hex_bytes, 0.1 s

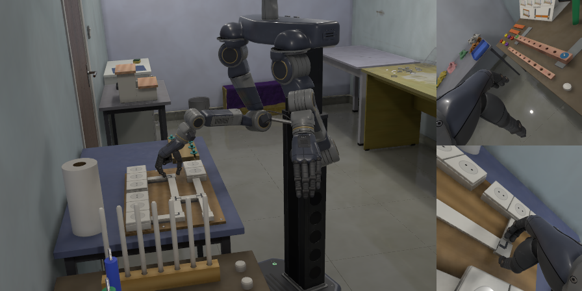R -231 729 1816, 0 100 0, -99 0 -17, 39, tips 14 18 124, 24 71 125, 6 72 125, -10 41 58, -21 41 53. L 194 557 1251, 0 100 0, 8 0 100, 96, tips 15 12 123, 21 -106 124, 4 -106 125, -13 -107 122, -28 -104 102. Base. Camera 772, -2 33 95, 100 6 0

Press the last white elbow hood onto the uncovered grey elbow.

8028017F080080080091B7FF8157FF8008008008008008008008008008008008008047FE801800800800000800800800800800800800800800800800800800800800800800800
